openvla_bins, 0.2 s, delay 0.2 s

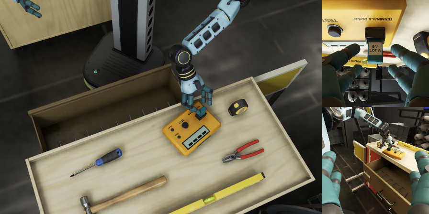R -407 -383 1223, 95 30 1, -26 83 -49, 112, tips 19 -66 131, 19 66 131, -19 66 131, -19 -66 131. L 149 -5 1311, 38 79 49, 76 -57 32, 44, tips 19 30 131, 19 -30 131, -19 -29 131, -19 29 131. Camera 2083, 7 -43 -90

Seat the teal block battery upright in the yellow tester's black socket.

128 128 128 128 128 128 255 128 128 128 128 128 128 128 128 128 128 128 128 133 133 122 128 128 128 54 128 118 128 128 138 128 128 137 128 128 119 128
